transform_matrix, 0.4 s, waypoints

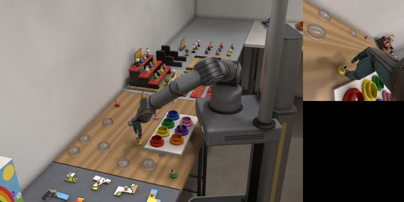R 448 -2 56, 0 0 -100, 35 -94 0, 18, tips 13 18 104, 13 61 106, 5 36 62. Base. Camera 418 1363 936, -2 -89 -46, -100 4 -3
matrix: 0.935 0.354 -0.004 0.448 0.354 -0.935 0.000 -0.002 -0.004 -0.001 -1.000 0.056; gripper: 0.018; thumb: 0.013 0.018 0.104; index: 0.013 0.061 0.106; middle: 0.005 0.036 0.062
base: 0.000 0.000 0.000

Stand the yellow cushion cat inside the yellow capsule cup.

matrix: 0.932 0.362 -0.002 0.447 0.362 -0.932 0.000 -0.002 -0.002 -0.001 -1.000 0.045; gripper: 0.008; thumb: 0.013 0.027 0.104; index: 0.013 0.051 0.106
